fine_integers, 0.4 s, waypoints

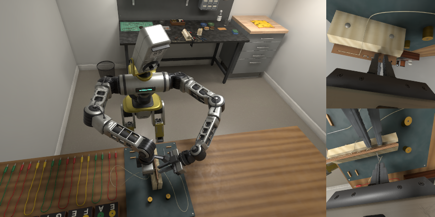R 534 -54 960, 0 0 -100, 100 -2 0, 1. L 535 18 956, -2 -82 -57, 100 -2 0, 14. Base. Camera 915 -106 1808, -67 19 -72, 20 98 7
53354,-5358,96036,22360,21983,-12,75,53471,1773,95551,16597,16314,-8709,1383,0,0,0

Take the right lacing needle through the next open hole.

53417,-4723,96052,22422,22043,10,0,53469,1769,95548,16598,16314,-8711,1383,-7,1,2
